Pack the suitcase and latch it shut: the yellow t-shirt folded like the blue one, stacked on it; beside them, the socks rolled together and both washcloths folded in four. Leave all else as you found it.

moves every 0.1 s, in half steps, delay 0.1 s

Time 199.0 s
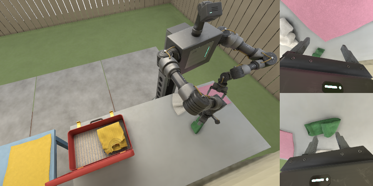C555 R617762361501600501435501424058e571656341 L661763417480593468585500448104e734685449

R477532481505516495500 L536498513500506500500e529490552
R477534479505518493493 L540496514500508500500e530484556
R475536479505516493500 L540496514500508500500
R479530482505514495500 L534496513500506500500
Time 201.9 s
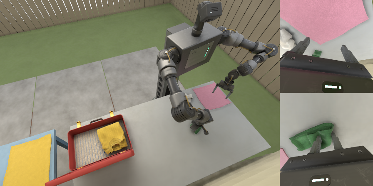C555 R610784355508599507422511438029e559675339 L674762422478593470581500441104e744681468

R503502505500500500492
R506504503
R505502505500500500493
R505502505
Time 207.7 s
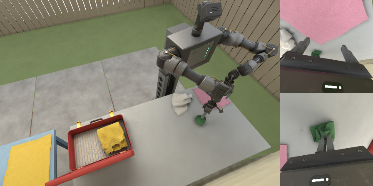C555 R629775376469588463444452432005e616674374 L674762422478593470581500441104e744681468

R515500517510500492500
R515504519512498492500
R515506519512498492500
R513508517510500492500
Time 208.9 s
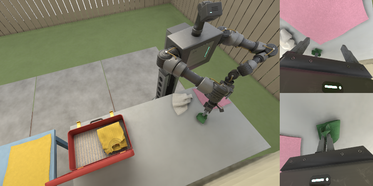C555 R634778383480595476440469426005e612673370 L674762422478593470581500441104e744681468

R500500500500500498515
R504500503
R507500505503500496520
R512496512508500491500
R515490519512502488504
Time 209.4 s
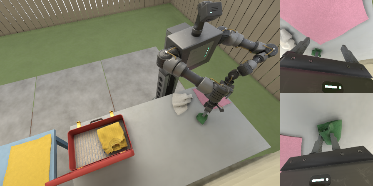C555 R635778383482596477440471426027e612673370 L674762422478593470581500441104e744681468

R514482515512502488500
R509476508512500492505
R504472503509500494500
R504470503509500494504
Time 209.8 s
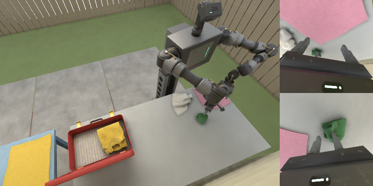C555 R638774386489598486437482424036e607669364 L674762422478593470581500441104e744681468

R502470502507500493500
R502470502507500493509
R498474502507500495500
R496476497507500495508
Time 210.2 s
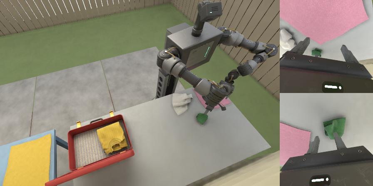C555 R638769386493599490437488423049e604666361 L674762422478593470581500441104e744681468

R495478493505500497500
R494480491505500497509
R490480488505500497500
R487480483505500497509
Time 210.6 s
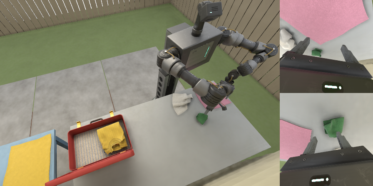C555 R637764385496600495436493423066e599662356 L674762422478593470581500441104e744681468

R485480481505500497500
R484482479505500497506
R483486481505500497500
R483488481503500496504
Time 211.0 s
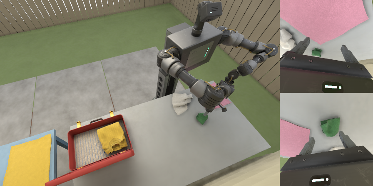C555 R634760382498600497436497423081e594660352 L674762422478593470581500441104e744681468

R486492485503500496500
R492494488
hold
R498498498
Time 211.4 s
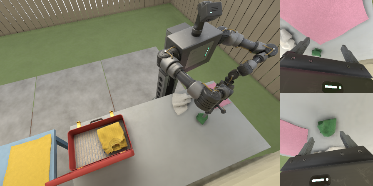C555 R632758378500600499436500423085e588658349 L674762422478593470581500441104e744681468

hold
hold
hold
B500500497
B500500490
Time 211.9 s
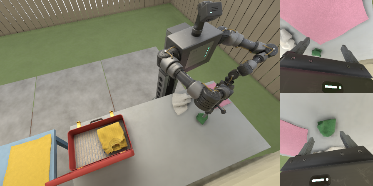C555 R631758378500600499436500423085e588658349 L674762422478593470581500441104e743681468

B500500478
R498500500 L498500498 B500500465
L496500497500502500500 B500500454
B500500445
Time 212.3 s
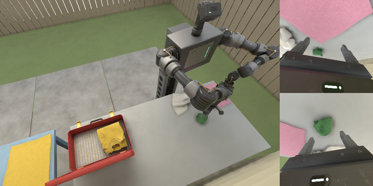C555 R626758376500600499432499427085e580658349 L671762417476593471577500437104e743681459

R496500499 B500500437
B500500429
L498498500 B500500424
B500500420
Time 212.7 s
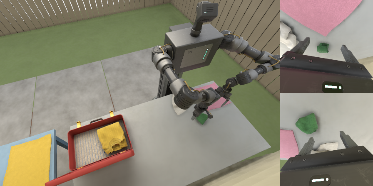C555 R607758371500600499420500440085e558658353 L658762404471593476564500423104e737681433

B500500419
L498500500 B500500419
L500500500 B500500420
B500500425
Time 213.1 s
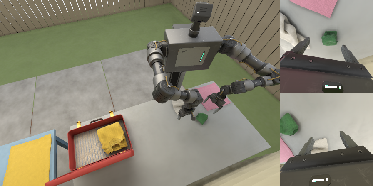C555 R578758370500600499407500463085e522658367 L636762388466593484542500409104e717681392

B500500430
B500500437
B500500446
B500500456
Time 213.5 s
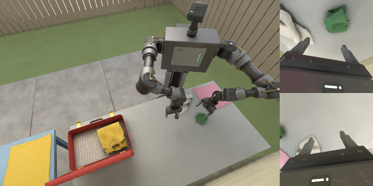C555 R557758375500600499402500482085e503658382 L617762381464593491523500403104e699681369

R502500500 L502500500 B500500468
L504500501 B500500478
B500500490
R502500498 L504500501 B495500498
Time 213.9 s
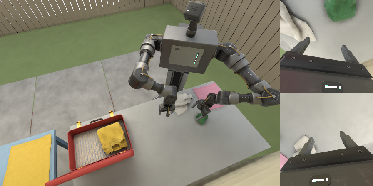C555 R548758378500600499400500490085e496658388 L608762379463593494515500401104e691681362

B484500501
R504498503 B471500501
B459500500
B449500500
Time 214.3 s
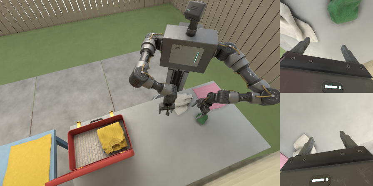C555 R550759383500600500400500490085e498658394 L610762384463593495515501401104e693681369

B441500500
B436500501
B434500500
B434500500
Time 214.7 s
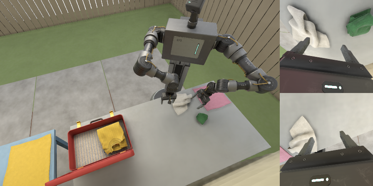C555 R556758407500600499400500490085e505658417 L617762407463593495515500401104e700681391

B437500500
B442500500
B450500500
B459500500
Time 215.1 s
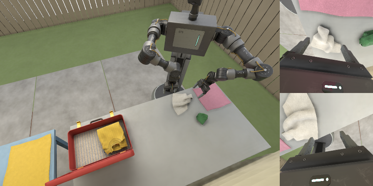C555 R564758435500600499400499490085e513658447 L625762436463593494515500401104e708681422

B472500500
B485500500
B495500503
B500500511
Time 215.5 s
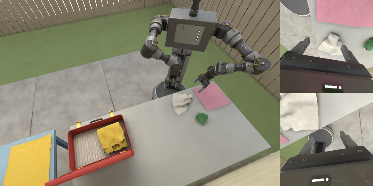C555 R567758445500600499400499490085e516658454 L628761446463593494515499401104e710681429

B501500523
L502500500500498500500 B500500535
B500500547
R504498503 L503498505 B500500557
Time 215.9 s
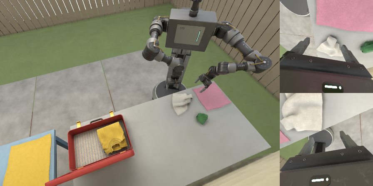C555 R575758441500600499401500483085e524658446 L635762447464593491523500403104e721681439

B500500565
R502500498 B500500572
L502500500 B500500577
B500500579
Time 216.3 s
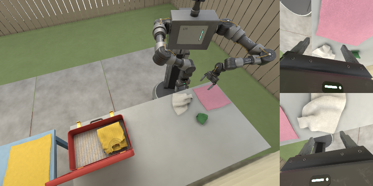C555 R592758437500600499406500467085e540658435 L651762453466593485539500408104e735681457

B500500581
B500500580
B500500577
B500500572
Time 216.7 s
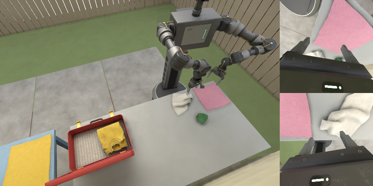C555 R621758437500600499417500444085e575658420 L674762467470593477561500421104e755681497

B500500565
R498500500 B500500557
L498500500 B500500548
B500500536
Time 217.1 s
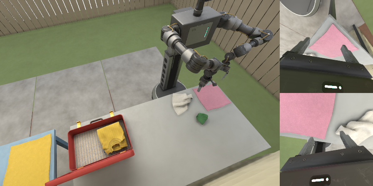C555 R639758441500600499428499431085e592658417 L686762479475593472574500432104e760681518

B500500524
L496500497 B500500512
R496500499
hold
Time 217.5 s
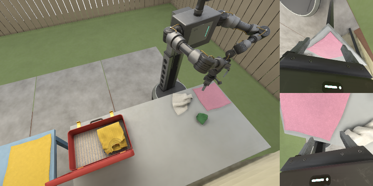C555 R647758443500600499434499425085e602658416 L690762485477593470579500438104e762681529

hold
hold
hold
R501500496500506500500 L501500494
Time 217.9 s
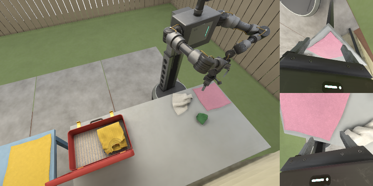C555 R647758443500600499434500425085e602658415 L690762485477593470579500438104e762681529

R500500492500512500496 L502500488502502498496
R501500486500518500500 L506498481503504496500
R501500482500524500494 L507498475505504495493
R502500478500532500500 L508498467505506495500
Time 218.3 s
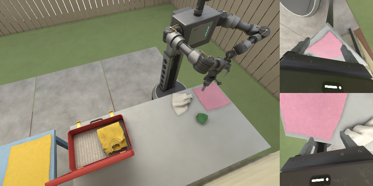C555 R647758442500600499428500430085e601659415 L691762483478593472578500437100e761681527

R502500476500536500500 L511500463505506493496
R503500474500536500500 L511500461505508493500
R505500474500536500500 L509498461505508493497
R505502474500538500494 L509498461505506493500
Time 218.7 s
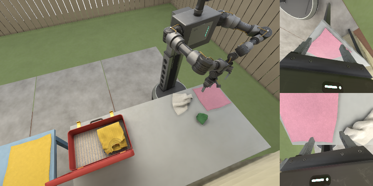C555 R647758436500600499413500451079e599660414 L693762475481595477574499433090e758678518

R503502474500538500491 L511500463505506493496
R503502474500536500500 L511500463505508495500
R503502474500538500500 L511500463507508495497
R502502476500538500500 L509500463507506493500
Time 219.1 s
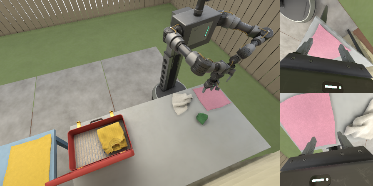C555 R648759431500600500403500476070e597662413 L695762468483597482571499429083e755676511

R502502476500536500495 L509498461505506493496
R502502476500536500500 L509498461505508493500e477482461
R503502474498536500497 L509500463505508493497
R505502474498538500500 L509500461505506493500
